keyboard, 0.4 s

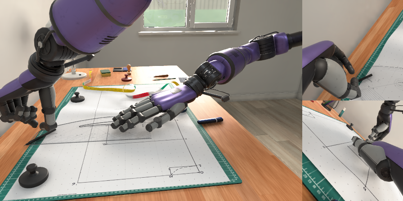R 23 460 761, -31 94 -11, -85 -33 -41, 52, tips 97 182 130, 47 251 169, 8 268 178, -31 254 170, -69 211 154. L -388 356 663, -5 100 3, 94 5 -34, 3, tips 29 -61 196, 31 -104 198, 11 -77 129, -17 -71 116, -38 -68 104. Camera 1160, 0 36 93, 100 1 0

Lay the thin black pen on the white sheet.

R> f6 s1 L> d1 f13 s1 x1 middle -1 0 1
